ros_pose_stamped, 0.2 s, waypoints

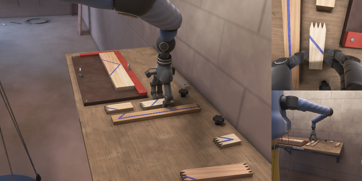R 782 -319 842, 0 1 -100, 11 99 1, 56, tips 0 -40 177, 15 39 178, -15 39 178. Base. Camera 203 -1236 1475, 39 79 -48, 90 -43 2
pose: {position: {x: 0.7824, y: -0.3192, z: 0.8424}, orientation: {x: 0.055, y: 0.998, z: 0.005, w: 0.001}}
gripper: {position: 0.0564}
thumb: {thumb_x: 0.0000, thumb_y: -0.0402, thumb_z: 0.1767}
index: {index_x: 0.0152, index_y: 0.0387, index_z: 0.1779}
middle: {middle_x: -0.0152, middle_y: 0.0387, middle_z: 0.1780}
base: {forward: 0.0000, left: 0.0000, turn_left: 0.000}

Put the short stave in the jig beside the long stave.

pose: {position: {x: 0.7823, y: -0.3192, z: 0.8422}, orientation: {x: 0.049, y: 0.999, z: 0.005, w: 0.001}}
gripper: {position: 0.0371}
thumb: {thumb_x: 0.0000, thumb_y: -0.0305, thumb_z: 0.1757}
index: {index_x: 0.0152, index_y: 0.0300, index_z: 0.1774}
middle: {middle_x: -0.0152, middle_y: 0.0300, middle_z: 0.1775}
